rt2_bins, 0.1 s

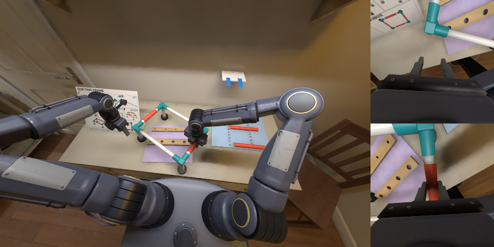R 361 -8 155, 0 -1 -100, -51 -86 1, 27. L 363 381 212, 0 0 -100, -38 -92 0, 44. Base. Camera 45 10 780, 58 6 -81, 11 -99 0

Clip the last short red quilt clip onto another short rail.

0 128 128 126 128 128 128 255 128 128 128 128 128 128 152 128 128 128
